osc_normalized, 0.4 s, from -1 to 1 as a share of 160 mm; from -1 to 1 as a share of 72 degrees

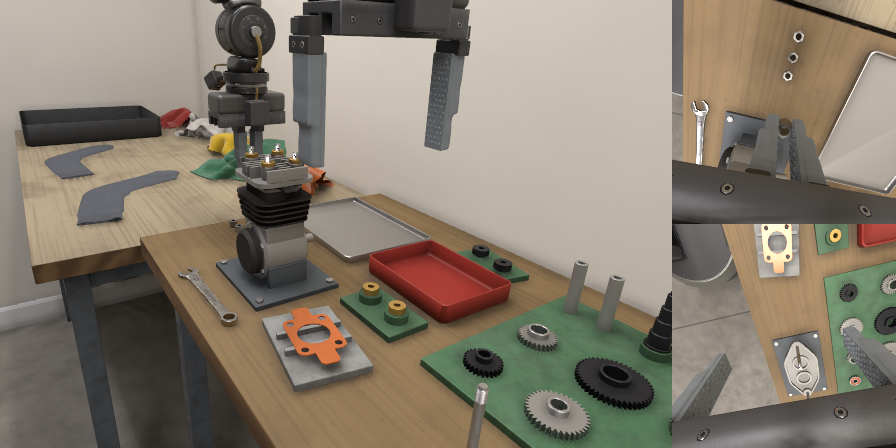R 442 -298 266, 0 0 -100, 100 6 0, 110. L 489 131 132, -1 0 -100, 100 9 -1, 12. Base. Camera 235 -590 339, 47 80 -37, 87 -49 3

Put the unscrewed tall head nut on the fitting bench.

[0.000, 0.000, 0.000, 0.000, 0.000, 0.000, -1.00, -0.004, 0.001, -0.524, -0.002, 0.002, -0.020, 1.00, 0.000, 0.000, 0.000]
